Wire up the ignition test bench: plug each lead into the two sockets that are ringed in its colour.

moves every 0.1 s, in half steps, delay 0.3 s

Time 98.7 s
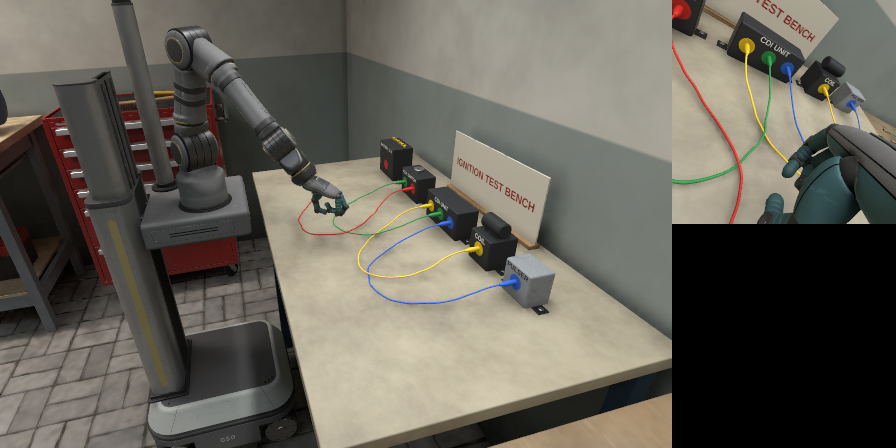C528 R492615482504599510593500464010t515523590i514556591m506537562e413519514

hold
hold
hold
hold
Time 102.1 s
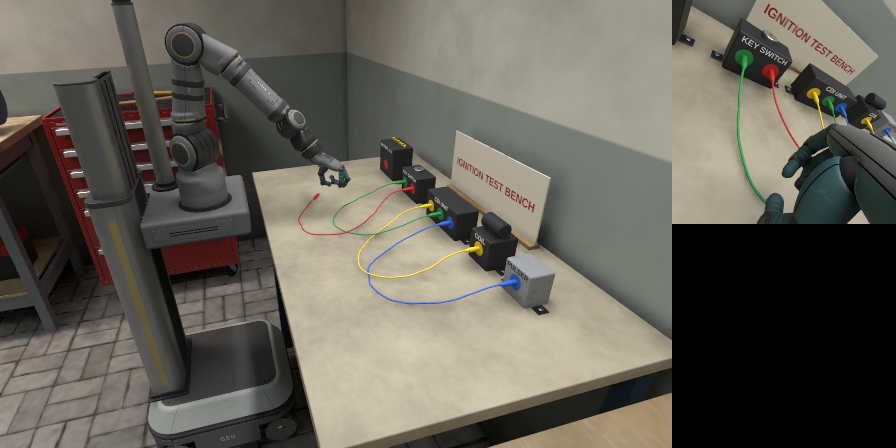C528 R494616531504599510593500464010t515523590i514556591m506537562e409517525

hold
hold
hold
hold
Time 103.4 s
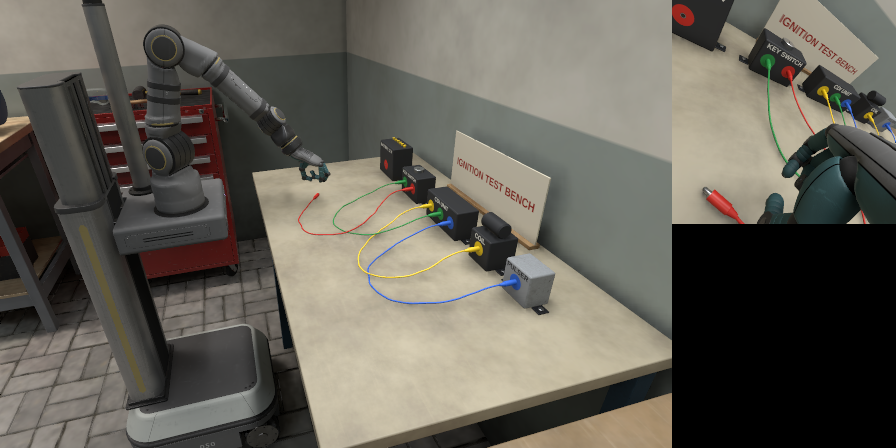C528 R476615535505599511593499464010t515523590i514556591m506537562e394518518

hold
hold
hold
hold
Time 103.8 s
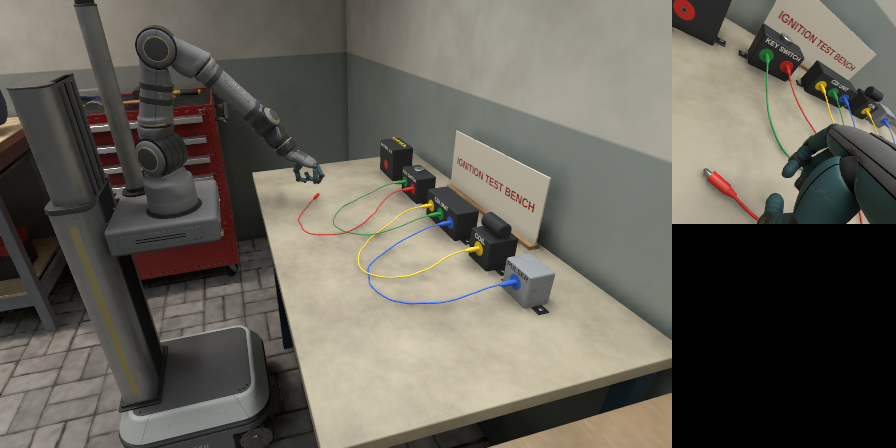C528 R476616535504599511593500464010t515523590i514556591m506537562e392518517

R506520508
R510540516
R511558524
R513564524
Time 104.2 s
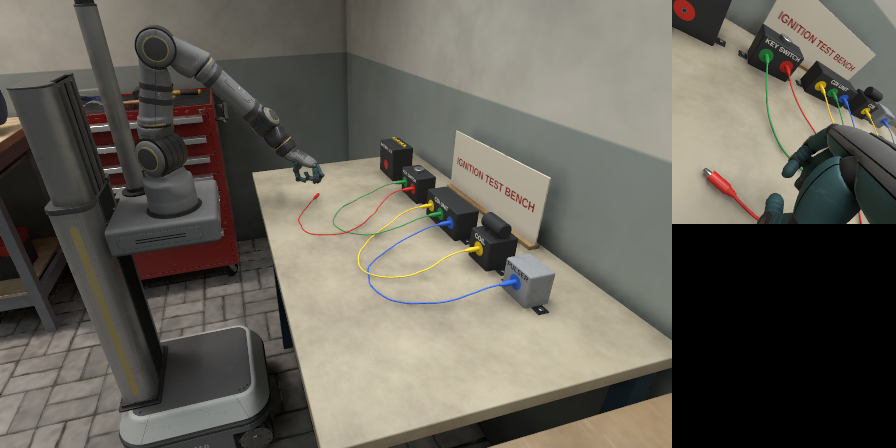C528 R476617536504599511593500464010t515523590i514556591m506537562e393518517

R509560520
R508552514
R504540506
R502528502
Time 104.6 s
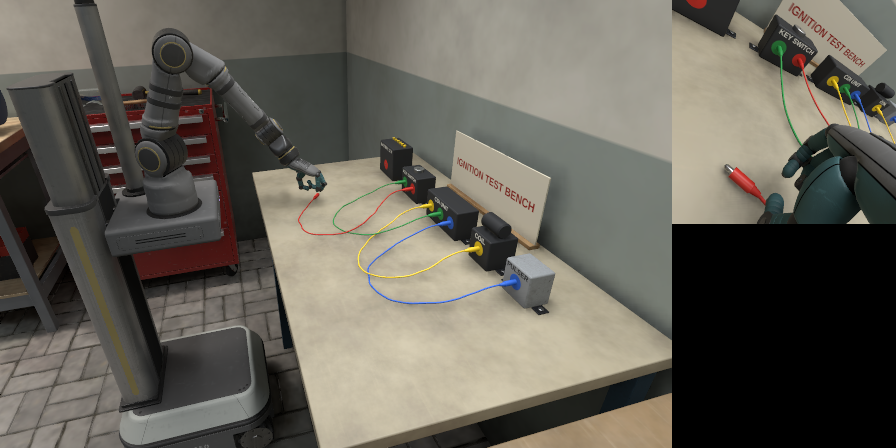C528 R477626539504599510593500464010t515523590i514556591m506537562e405521515

R500516500
hold
hold
hold
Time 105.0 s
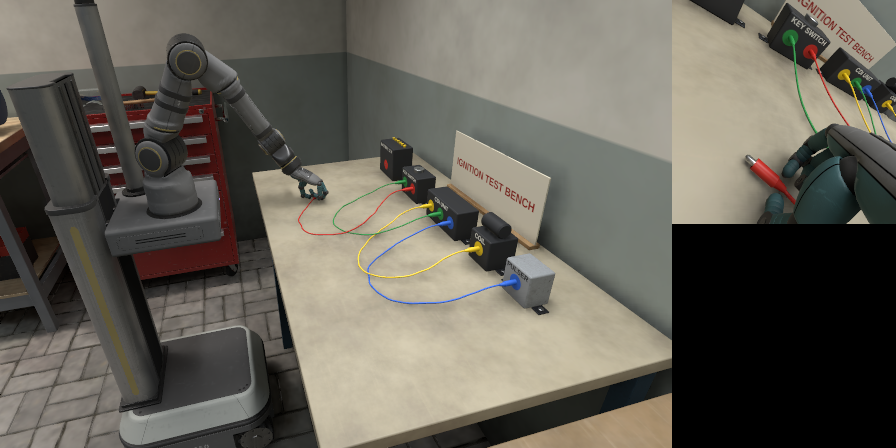C528 R478632540505599511593499464010t515523590i514556591m506537562e411524514

R500502500500502502500t500502500i500497500
R500502500500504502500t500504500i500495500
R500502500500506502500
R500502500500506500500i500496501
R500502500500506500500t500502501i500496501
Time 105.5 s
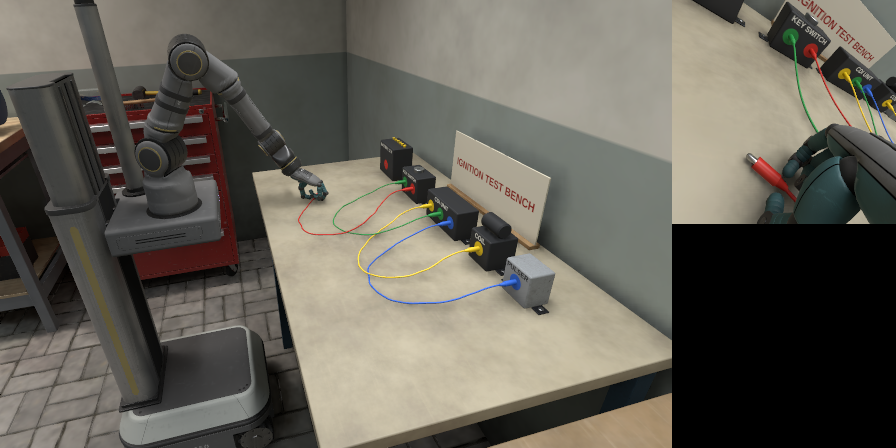C528 R478632540504599510593500463008t515525590i515553591m506537562e411524514

R500502500500506500500i500496501
R500502500500506500500t500502500i501495500
R500500500500506502500t500503500i501495500
R500488500t500503500i501495500
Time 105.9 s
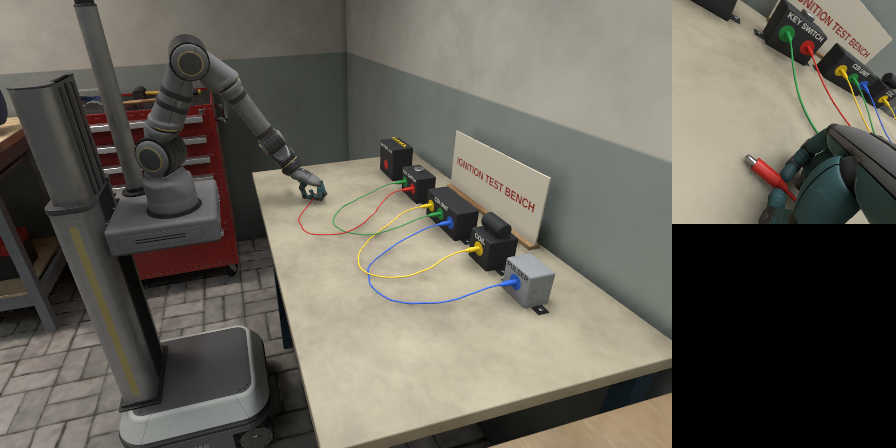C528 R478632540505599510592500460002t515528590i515549592m506537562e411524515

R502472500500506502500t500501499i500499499
R504448506504516506500t501505497i501495496m500500498
R508434516508530512500t501507496i501494495m500500497
R513434534513542520500t501504498i501497498
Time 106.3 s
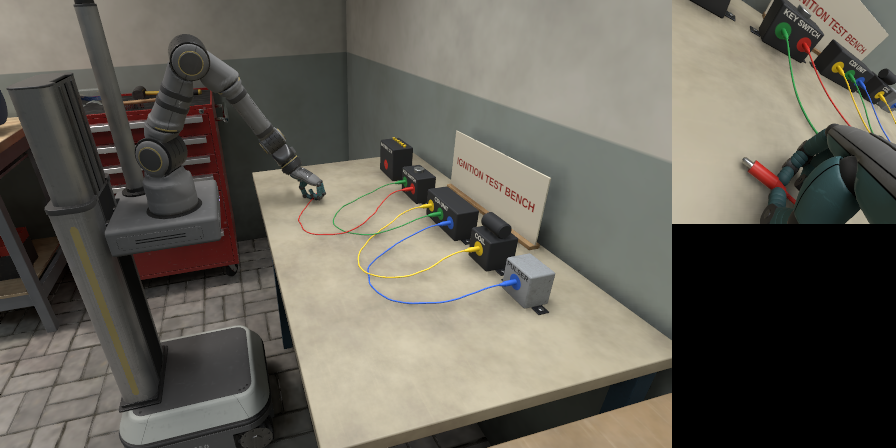C528 R478630540504599510590500457000t514529591i516545592m506537562e410523515

R515446552517552524500t501505498i501496498m500500497
R516464564521556527500
R516478570523560527500i500494498m500500497
R516488570525560525500t501507497i501493496e566538504
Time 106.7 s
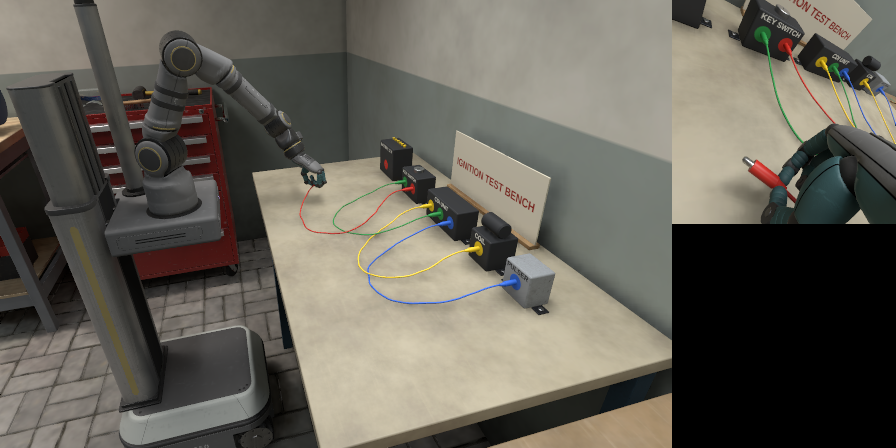C528 R480620545499599516579511440000t515530590i517545591m506537559e407522516

R518492571525560523500t501508497i501492496m500500497
R518494571527558519500t501510496i501491495
R518494573530558517500t502511495i498491494m500500498
R518496573528554513500i499490493m500501498
